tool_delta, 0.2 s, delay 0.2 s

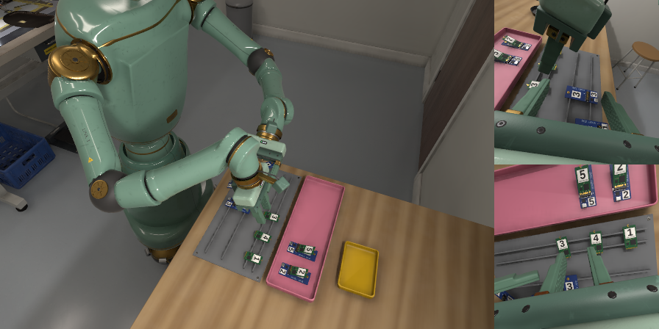R 42 669 444, 28 96 -8, -34 2 -94, 33. L 13 661 530, -34 47 -82, -93 0 38, 81. Camera 732, 0 74 67, 100 0 0

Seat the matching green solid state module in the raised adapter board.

R507510521500526497500 L487519533499500500500
